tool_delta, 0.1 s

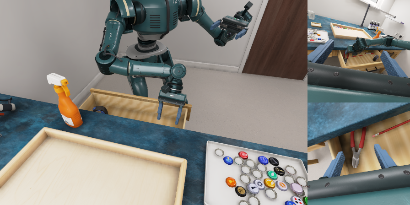R 60 543 532, -19 85 -50, -93 0 36, 70. L 313 258 792, -67 7 -74, -74 -11 66, 110. Camera 643, 0 64 76, 100 0 0

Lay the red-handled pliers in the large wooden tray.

R499500508500500500500
